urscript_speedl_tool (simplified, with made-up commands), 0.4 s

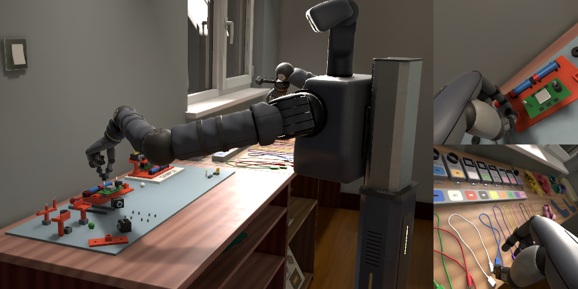R 243 340 2162, 8 100 4, -27 -1 96, 13, tips 15 27 124, 15 66 126, 7 44 74, -10 40 66, -22 39 60. L -357 449 1623, 1 100 0, 89 0 -46, 2, tips 16 -35 124, 17 -58 126, 7 -45 63, -10 -43 56, -22 -42 51. Base. Camera 551, 0 21 98, 100 -2 0

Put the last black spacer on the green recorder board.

right: speedl(in_tool([0.000, 0.000, 0.000, 0.00, 0.00, 0.00]), a=5)
right: rq_move(223)
right: set_thumb([0.000, 0.000, 0.000])
right: set_index([0.000, 0.000, 0.000])
right: set_middle([0.000, 0.000, 0.000])
right: set_ring([0.000, 0.000, 0.000])
right: set_little([0.000, 0.000, 0.000])
left: speedl(in_tool([0.044, -0.033, 0.013, -0.02, 0.00, -0.03]), a=5)
left: rq_move(255)
left: set_thumb([0.000, 0.000, 0.000])
left: set_index([0.000, 0.000, 0.000])
left: set_middle([0.000, 0.000, 0.000])
left: set_ring([0.000, 0.000, 0.000])
left: set_little([0.000, 0.000, 0.000])
set_base([0.000, 0.000, 0.000])
